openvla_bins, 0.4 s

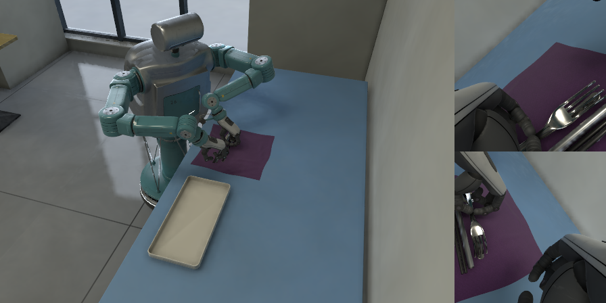R -46 36 1450, -1 75 66, 97 -15 18, 8, tips 18 31 106, 18 63 108, 6 44 74. L 15 -26 1626, -3 80 60, -93 -24 27, 0, tips 18 -36 107, 19 -52 107, 6 -45 63. Base. Camera 1060, 0 -76 -66

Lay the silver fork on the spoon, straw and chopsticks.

128 128 128 128 128 128 20 128 128 128 128 128 128 128 128 128 128 127 127 128 128 128 5 128 133 129 127 124 128 128 128 128 128 128 128
